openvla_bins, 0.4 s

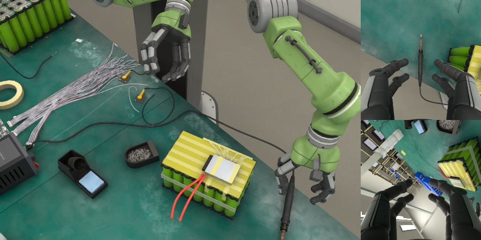R -44 -112 850, -23 95 -20, 78 30 55, 32, tips 18 -24 147, 18 24 147, -18 24 147, -18 -25 146. L 269 155 823, -8 78 62, -94 -26 20, 52, tips 18 34 146, 18 -34 147, -18 -34 147, -18 34 147. Camera 879, 0 -62 -78

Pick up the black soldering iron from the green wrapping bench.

128 151 158 128 128 128 66 128 128 128 128 128 128 128 128 128 128 128 128 128 151 157 128 128 128 106 128 128 128 128 128 128 128 128 128 128 128 128
